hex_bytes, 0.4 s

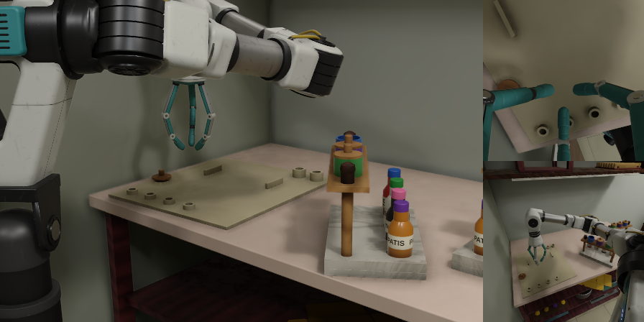R -127 348 1456, -3 100 2, -4 2 -100, 27, tips 0 -20 199, 17 10 200, -17 10 199. Base. Camera 467, -1 26 97, 100 3 0

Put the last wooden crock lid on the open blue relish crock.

52D5249C082E8026B7D7F800800800800800800800800800800800800
